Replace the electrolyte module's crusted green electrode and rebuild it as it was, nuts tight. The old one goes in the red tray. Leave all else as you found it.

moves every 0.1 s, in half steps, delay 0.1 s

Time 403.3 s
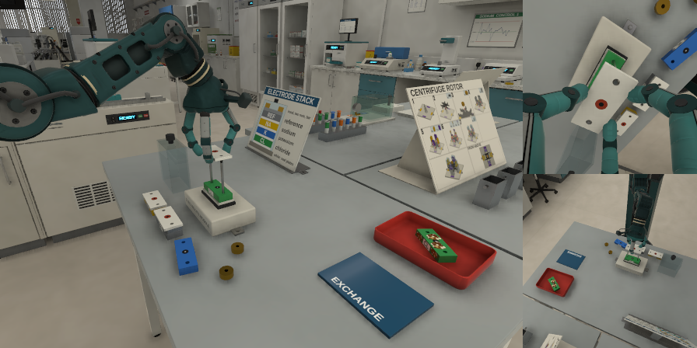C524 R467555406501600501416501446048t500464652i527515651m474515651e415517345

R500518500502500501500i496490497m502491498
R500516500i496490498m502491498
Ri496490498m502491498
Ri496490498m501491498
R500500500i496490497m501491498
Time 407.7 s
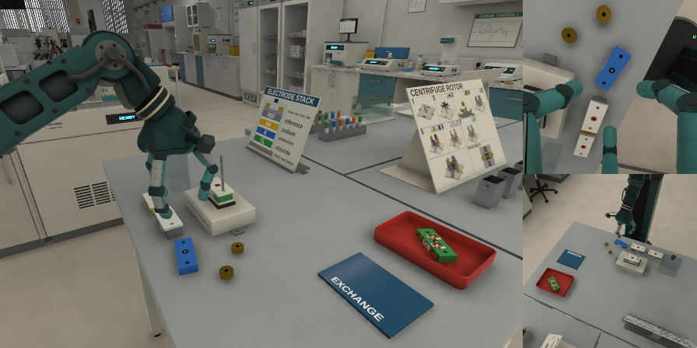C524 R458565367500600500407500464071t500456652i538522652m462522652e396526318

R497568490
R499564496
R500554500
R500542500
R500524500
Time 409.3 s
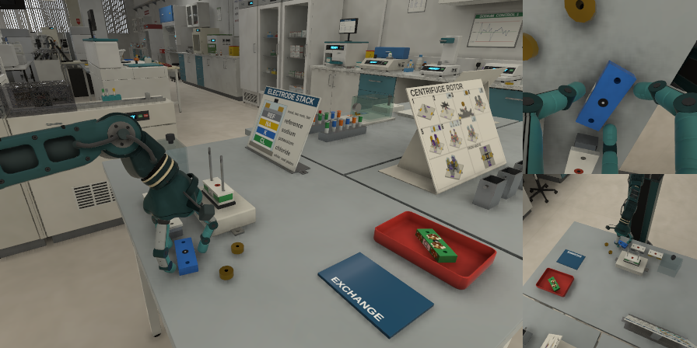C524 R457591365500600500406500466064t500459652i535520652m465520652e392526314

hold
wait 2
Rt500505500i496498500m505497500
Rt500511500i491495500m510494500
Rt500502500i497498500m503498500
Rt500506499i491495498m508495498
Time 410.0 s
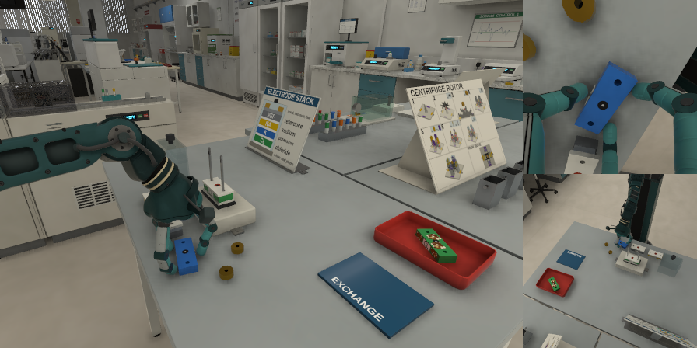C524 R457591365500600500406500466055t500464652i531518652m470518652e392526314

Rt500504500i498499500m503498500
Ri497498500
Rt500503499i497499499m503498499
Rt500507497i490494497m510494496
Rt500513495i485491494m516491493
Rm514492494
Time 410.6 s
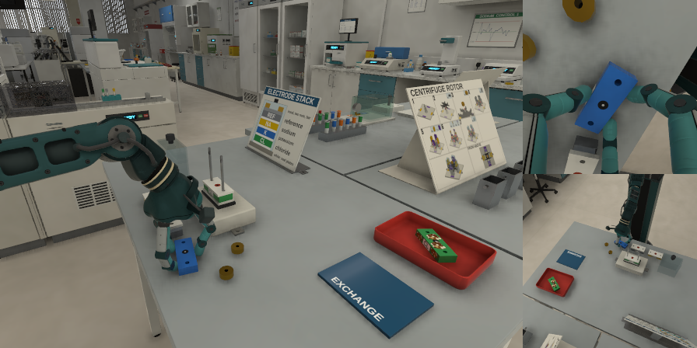C524 R457591365500600500406500466044t500468652i525515651m475514652e392526314

R500498500t500515496i488493495m513492495
R500492500t500515495i490494496m510494496
R500476500
R500458500
R502430506500498500500
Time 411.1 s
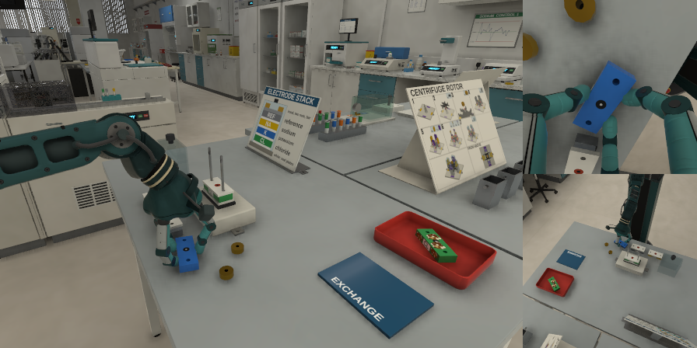C524 R457589365500600500406500466037t500466653i520512650m480511650e392526314

R504410515
R509404535501494502500
R515410554499492502500t500516495i492494496m509494496
R520422573498488501500i492494496m509494496
R523434585500486500500i492493496m508494496
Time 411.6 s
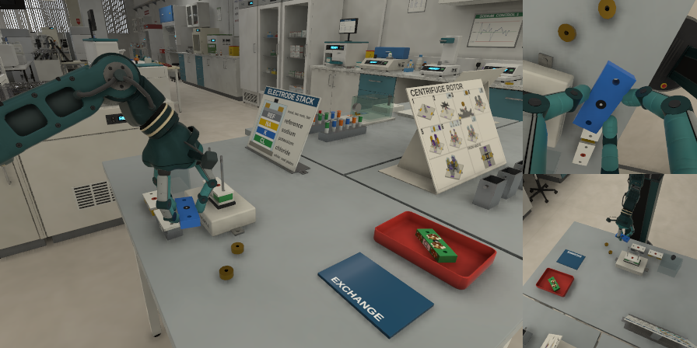C524 R459568372500600500407500463037t500466653i520512650m480511650e397526320

R523442591500486500500i492493496m508493496
R523444593501486502500i492493496m508493496
R523446591501486502500i492493496m508493496
R523450585500488500500i492493496m508493496
R519460570500490500500i493493496m508493496
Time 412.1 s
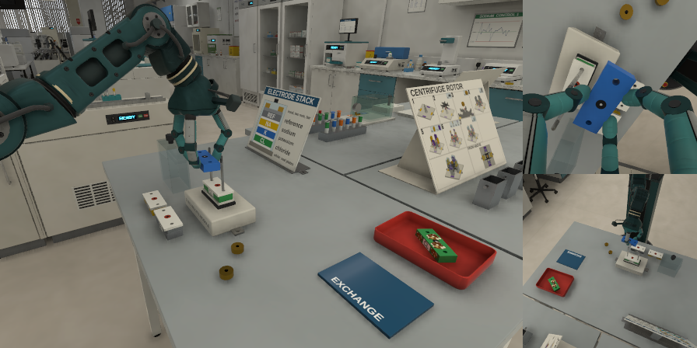C524 R464552395499600500413499451037t500466653i520512650m480511650e411520339

R514474550502492499500i493493496m508493496
R507498527i493492496m508493496
R503516510i493492496m508492496
R501516502i493492496m508492496
Ri493492496m507492496
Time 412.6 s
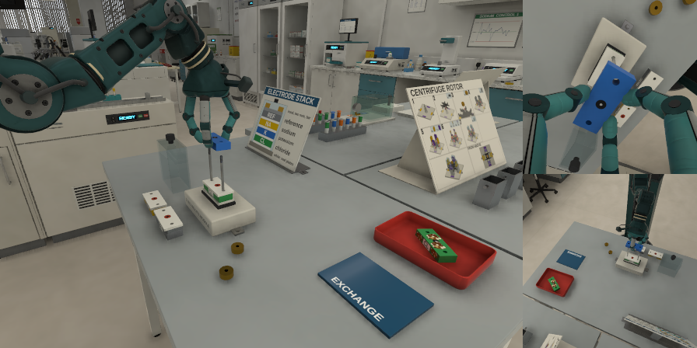C524 R468548407500600500416500446037t500466653i520512650m480511650e416515348

R500500500i493492496m507492496
Ri493492496m507492496
Ri494491496m507492496
R498504499501498496500i494491496m507492496
R497508497504498493500i494491496m507492496
R497512497i494491496m507491496
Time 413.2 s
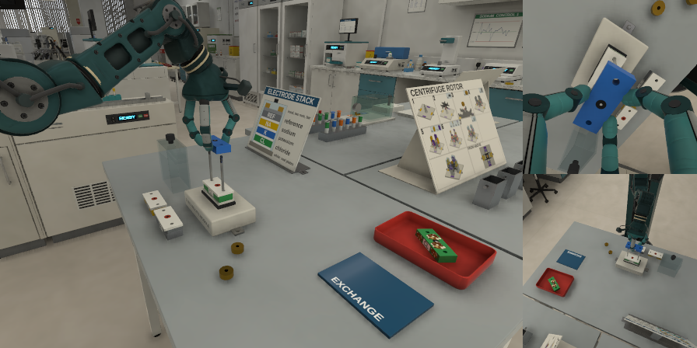C524 R467550407502600501416502446037t500466653i520512650m480511650e416515347

R499512498i494491497m507491497
R500512500i494491497m507491497
R500512500i494491496m507491496
R500508500i494491497m507491496
Ri494491497m506491496
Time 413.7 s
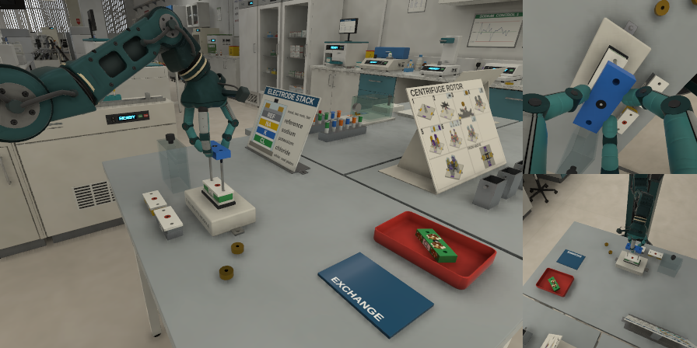C524 R467553407503600502416504446037t500466653i520512650m480511651e414517345

Ri495491497m506491496
Ri495491496m506491496
R500502500i495491496m505492496
R500508500502500499500i495491497m505492497
R500514500t500516494i495491497m506491496
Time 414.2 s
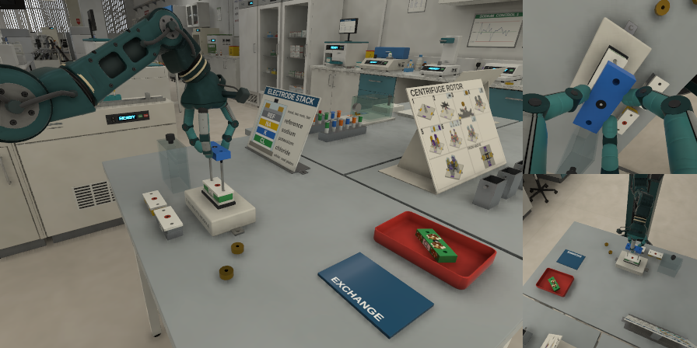C524 R467553407503600502416504446037t500466653i521512650m480512650e414517345

R500516500i495491497m506491497
R500514500i495490496m506491496
R500510500i495490497m506491497
Ri495490497m506491497
Ri495490497m505491497
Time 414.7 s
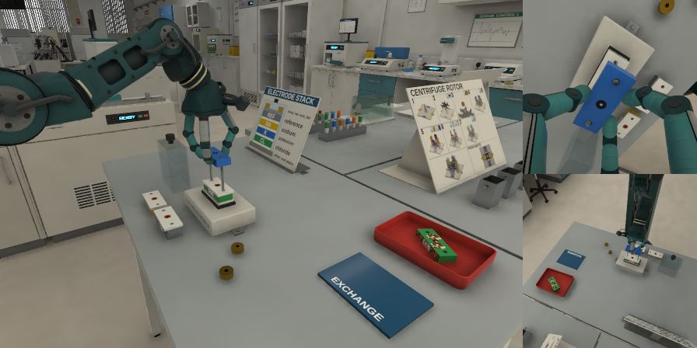C524 R467557407503600503416504446037t500467652i521512650m480512651e413517344

Ri495490496m505491496
R499500498i495490496m505491496
R499508498501502502500i495490496m505491496
R500520500i496490497m505491497
R500536500i496490497m505491497
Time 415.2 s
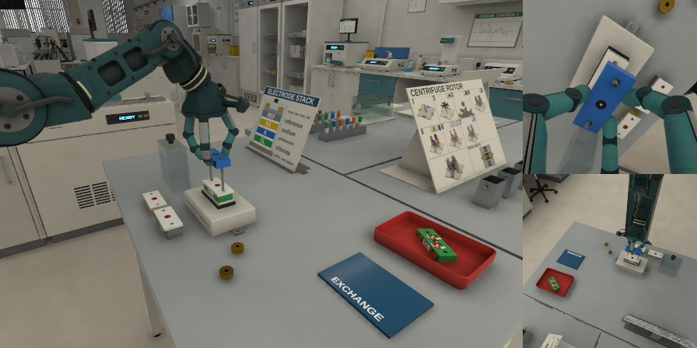C524 R467558406502600503416504446037t500466652i520512650m480512650e413518344

R500548500i496490497m505491497
R500554500i496490497m505491497
R500550500502500499500i496490497m505491497
R499538498i496490497m505491497
R499524498i496490497m505491497
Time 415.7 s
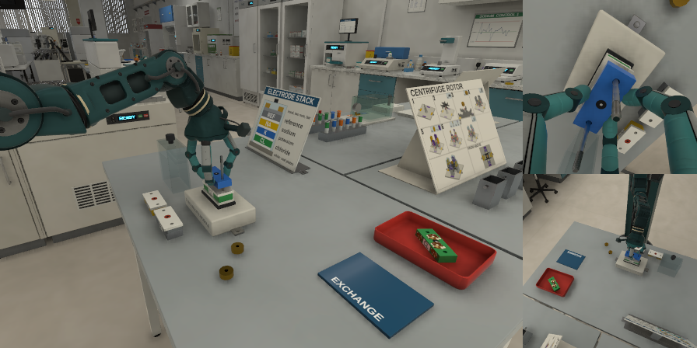C524 R467570407502600503416503447037t500467652i521512650m480512650e412518342

R500510500i496490497m504490497
Rt500517494i496490497m504490497
Ri496490497m504490497
Ri496490497m504490497
R500500500t500513496i496494498m504494498
Rt500504499i499497499m501497499
R500500500500502500500t500499500i501500500m499500500
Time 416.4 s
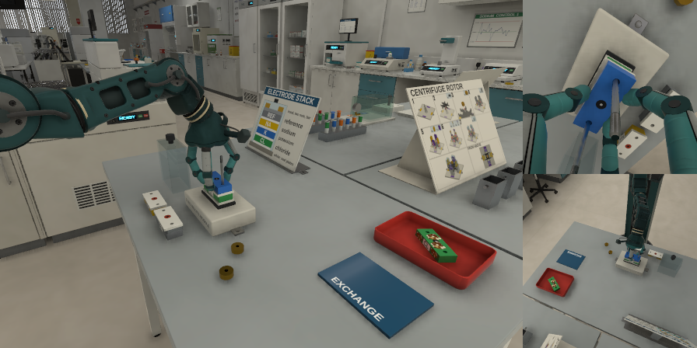C524 R467573406502600504416504447037t500466652i521512650m480512651e412519342

Rt500499500i501501500m499501500
R500498500t500499500i502501500m498501500
Rt500499500i502501500m498501500
R500494500t500495500i507504501m493504501
R500480500498498501500t500489499i514508501m485508501
R500460500t500492499i513507501
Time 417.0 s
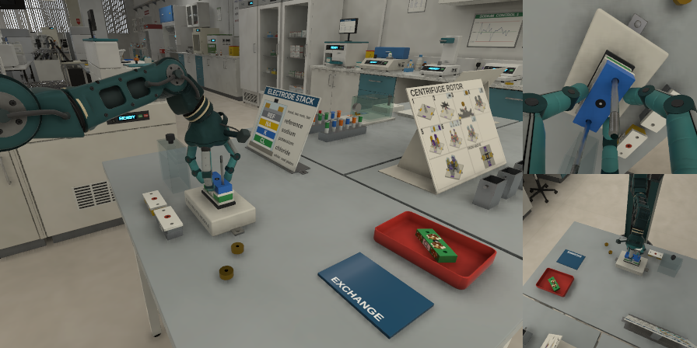C524 R467572406502600504415504447045t500462653i524514651m476514651e412519342

R500432500499498502500t500497500i509505501m491505501
R500410500497500503500t500502500
R498402501497500503500i502501501m498501501
R490412503497500503500
R471446506497500503500
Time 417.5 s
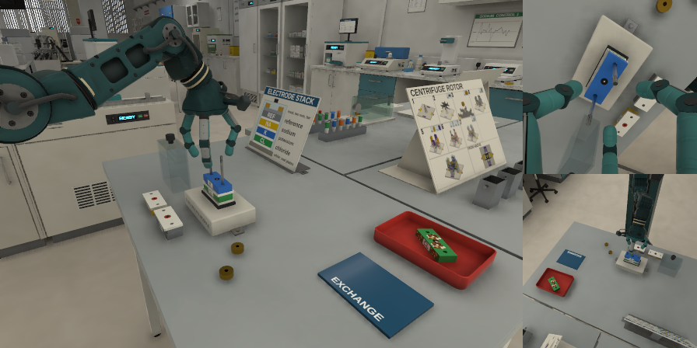C524 R467554406501600502416502447070t500456652i537521652m463521652e414517345

R449480512
R425514514
R408532519
R399542519
R400544521
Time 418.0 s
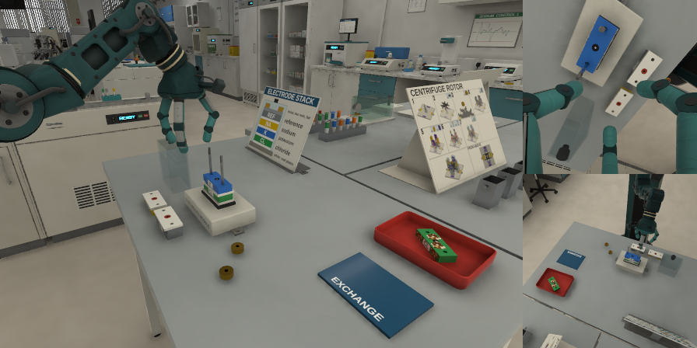C524 R452550409500600501415500447070t500456652i538522653m463522653e408518346

R410550518498502501500
R421558515
R439566512
R456570508
R474570505
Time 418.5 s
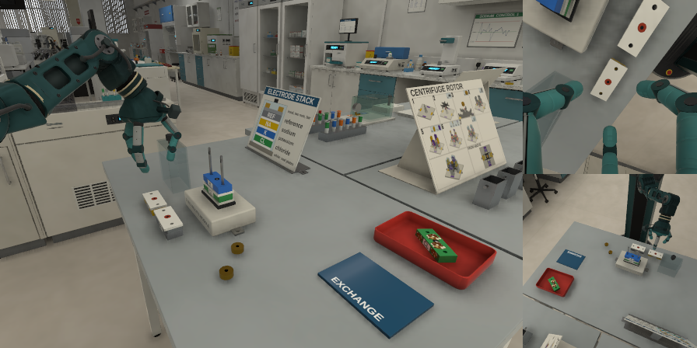C524 R430564414500600499415500447070t500456652i538522653m463522653e398521342

R486568502
R496558501
R500544500
R500524500
hold
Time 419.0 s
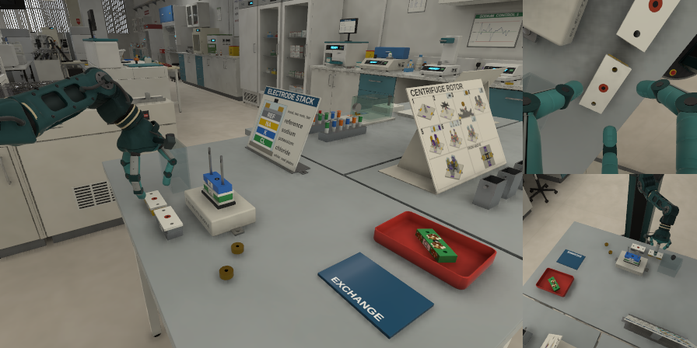C524 R426580415500600499415500447070t500456652i538522653m463522653e397521341

R500500500
hold
hold
R502510499
R502522499502500499500
R500530500
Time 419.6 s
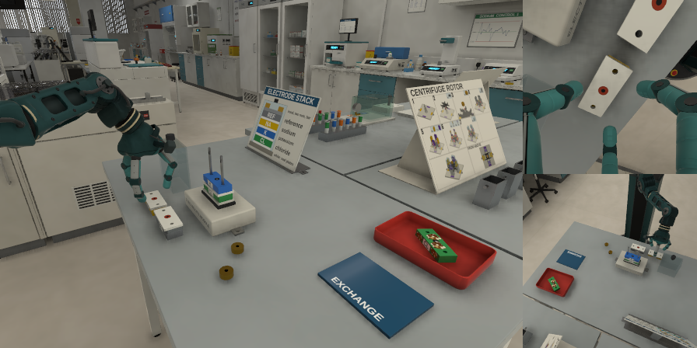C524 R426582415500600500415500447070t500456652i538522653m463522653e397522341

R500530500
R500524500
R500518500
R500512500
R500504500
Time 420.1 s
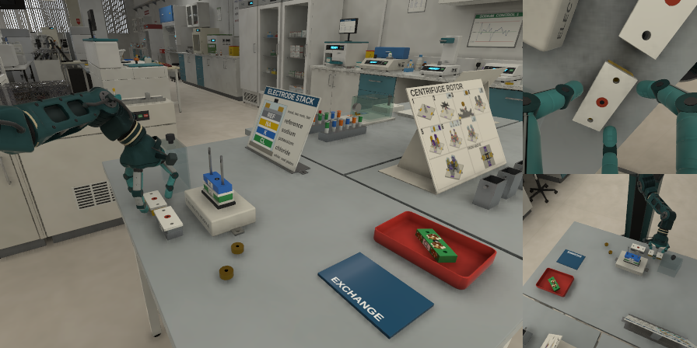C524 R426589415500600500415500447070t500456652i538522653m463522653e397521341

hold
hold
Rt500502500i497498500m503498500
R500500500498500501500t500508500i495497500m505497500
Rt500510500
Rt500505500i495497500m505497500
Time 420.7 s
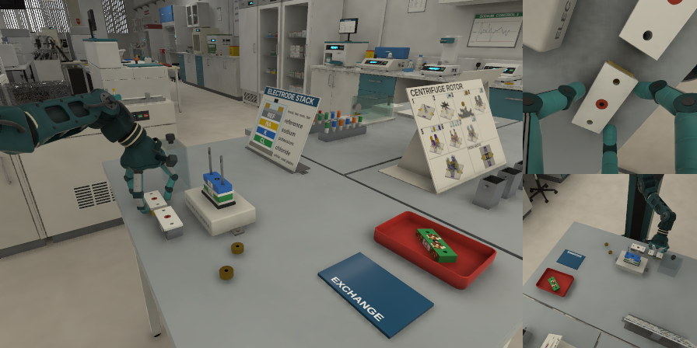C524 R426589415500600500415500447062t500461652i534520653m466520653e397521341

Rt500503500i495497500m505497500
Rt500503499i495497498m506497498
Rt500508498i491495497m509494497
Rt500512496i488493495m512493495
Rm510494496
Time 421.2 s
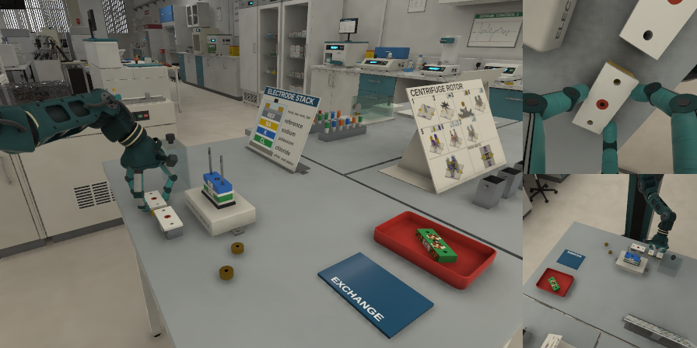C524 R426589415500600500415500447051t500464652i529517651m471517652e397521342

Rt500515496i491494498m510493497
R500496500t500513496i492494498m507494498
R500492500i493494498m507494498
R499478498i493493497m507494497
R499460498i493493497m507493497
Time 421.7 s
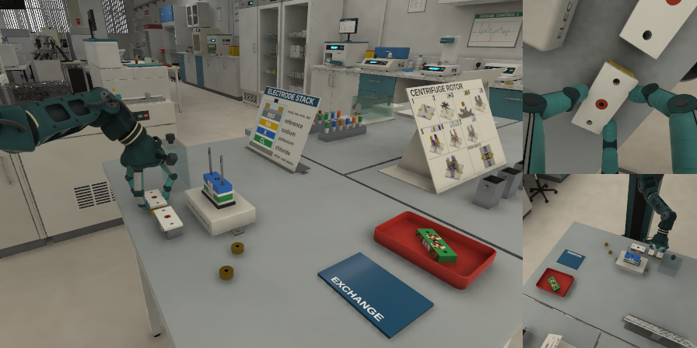C524 R426588415500600500415500447049t500464652i527516651m473515651e397521342

R502432499t500514496i493493497m506493497
R506412500i494492498m506493498
R524402498i494492498m506492498
R542406493i494491497m505492497
R565422489i494491497m505491497
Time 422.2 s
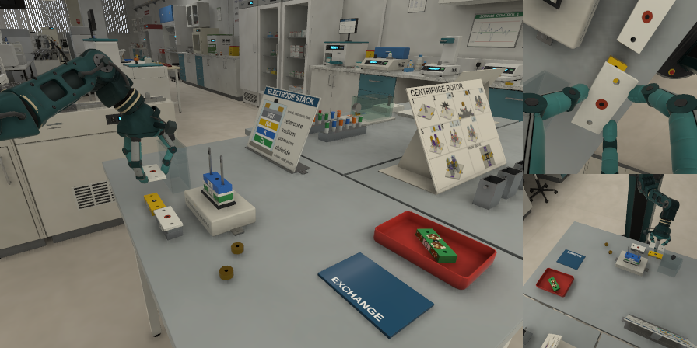C524 R430568414500600500415500447049t500464652i527516652m473515651e398521341

R583440484i495491497m505491497
R594452481i495491497m505491498
R598458480i495491497m504491498
R599460482500498500500i496490497m504491498
R592464481i496490498m504491498
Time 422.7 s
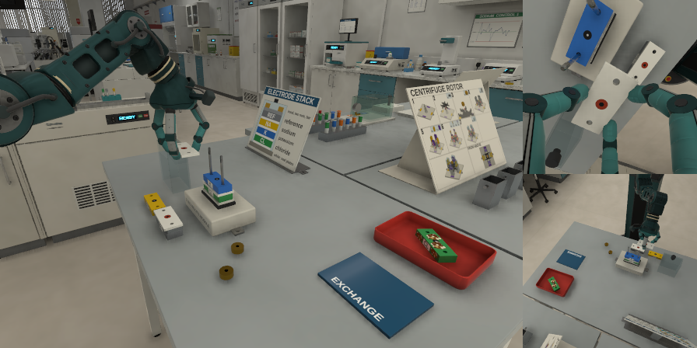C524 R452554409500600500415500447049t500464652i527516651m473515651e407519345

R576472484i496490498m504491498
R555482489i496490498m503491498
R531502494i496490498m503490498
R512518497i496490498m503490498
R502518499i496490498m503490498
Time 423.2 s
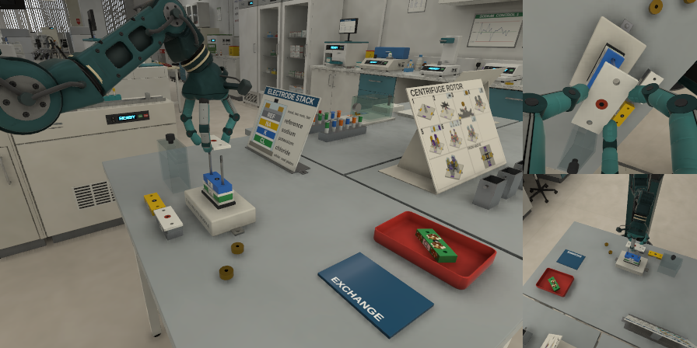C524 R467550406499600500416499446049t500464652i527516652m473516651e416515347

Ri496490497m503490498
Ri496490497m503490498
Ri496490497m503490498
Ri496490498m503490498
R500504500501500498500i496490498m503490498
R500510500503498495500i496490498m503490498
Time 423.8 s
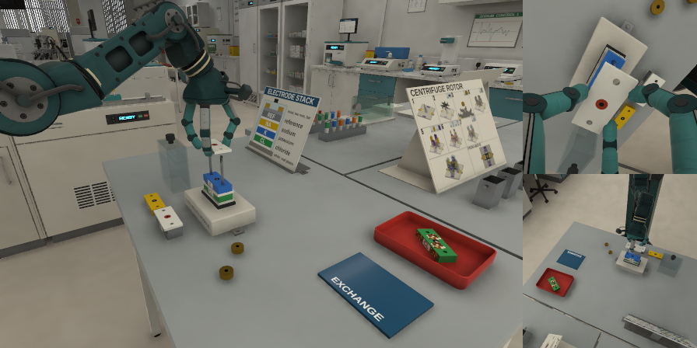C524 R468551406500600500416500446049t500464652i527516651m473516651e416515347

R498512501i496490498m503490498
R500512500i496490498m503490498
R500512500i496490498m503490498
R499512498i496490498m503490498
R500506500i496490498m503490498
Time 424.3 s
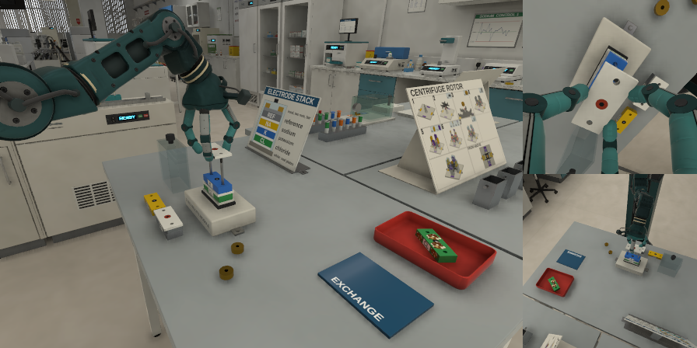C524 R467554407502600501416502446049t500464652i527516652m473516651e414516345

Ri496490498m503490498
Ri496490497m503490498
Ri496490497m503490498
R500502500i496490497m503490498
R500508500i496490498m503490498
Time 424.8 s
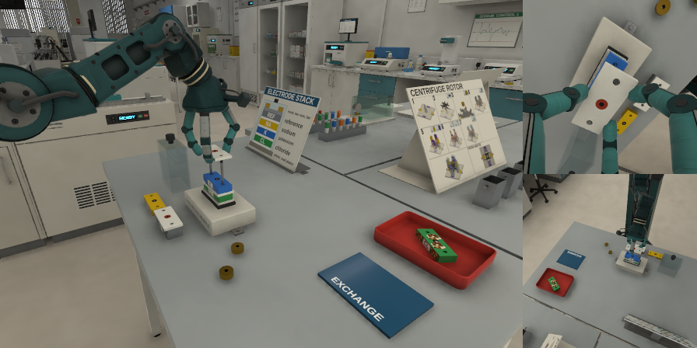C524 R467555407502600501416502446049t500464652i527516651m473516651e414517345

R499514498498502501500i496490498m503490498
R499516498i496490498m503490498
R500516500i496490498m503490498
Rt500515496i496490498m503491498
Ri496490498m503491498
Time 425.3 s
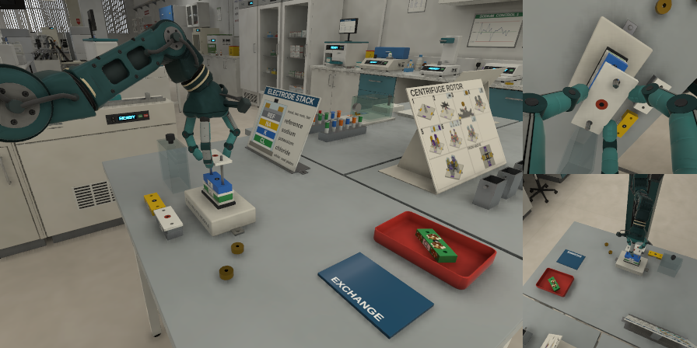C524 R468558407502600500416502446049t500464652i527516652m473516651e414517345

Ri496490497m503491498
Ri496490497m503491498
R500502500i496490497m503491498
R500514500502500499500i496490498m503491498
R500528500i496490498m503491498
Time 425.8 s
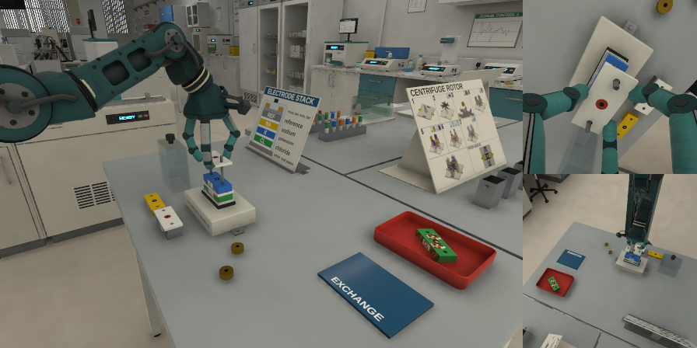C524 R468559407502600500416502446049t500464652i527516651m473516651e414517345

R500544500i496490498m503491498
R500550500i496490497m503491498
R500542500i496490497m503491498
R500528500i496490497m503491498
Ri496490498m503491498
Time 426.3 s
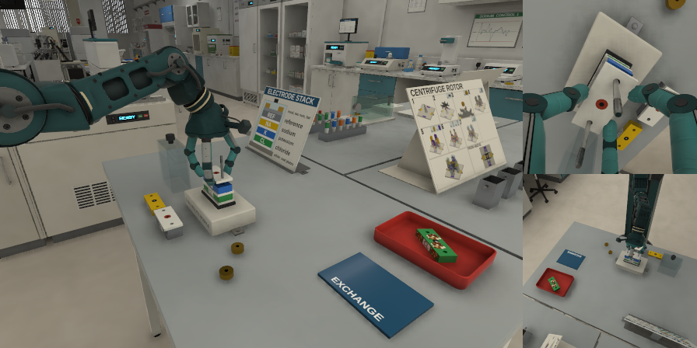C524 R467569407502600501416502446049t500464652i527516651m473516651e413518343

R500504500i496490498m503491498
Ri496490498m503491498
Ri496490498m503491498
Rt500511497i496494499m503494499
Rt500504499i499497500m501498500
Rt500499500i501500500m499500500
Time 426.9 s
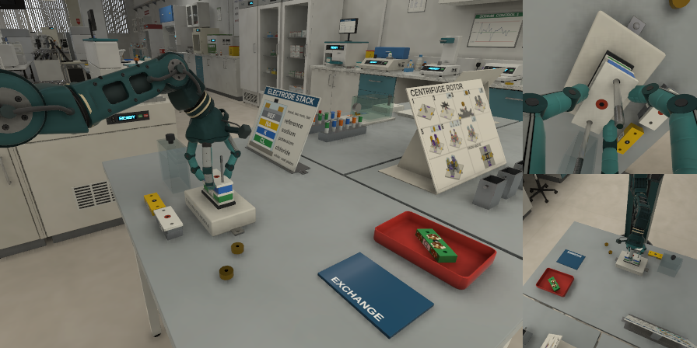C524 R468571407502600501416502446049t500464652i528516652m473516652e413518343

Rt500499500
Rt500499500i502501500m498501500
R500498500t500498500i502501500m498501500
R500494500t500495500i506504500m493504500
R500480500t500493499i508505500m491505500
R500462500t500496499
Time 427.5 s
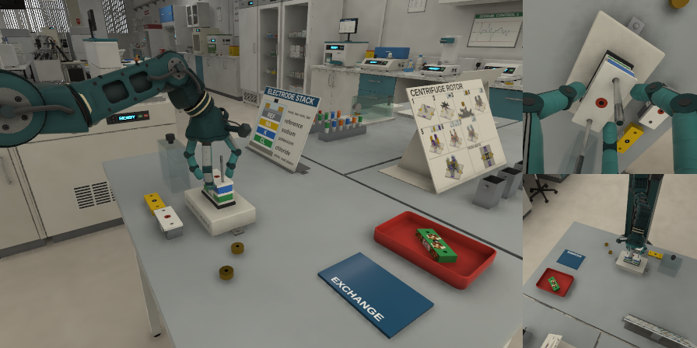C524 R467570407502600501416502446061t500458653i532519652m468519652e413518343

R502434499t500499500
R500410500499500502500
R496406501m499500501
R486422504
R465458507499500502500
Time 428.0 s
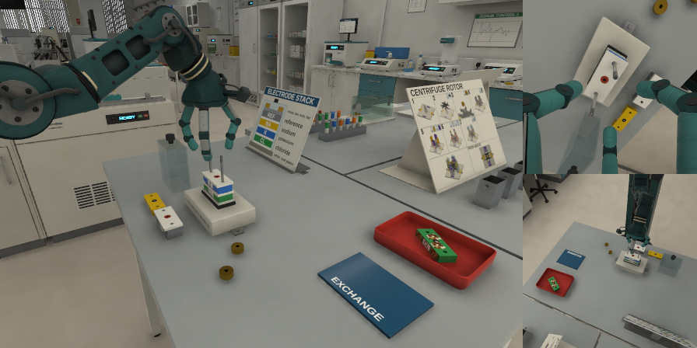C524 R467551407501600501416502446071t500456652i537522652m462522652e415516346

R443494511
R421524515
R408540519
R402546520
R404548520
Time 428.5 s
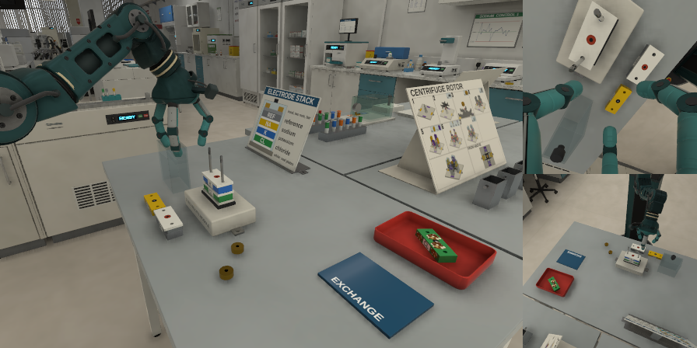C524 R449553410501600500415501447071t500456652i537522652m462522653e408518346

R412554518
R423560515
R441566512
R459570509
R476572504
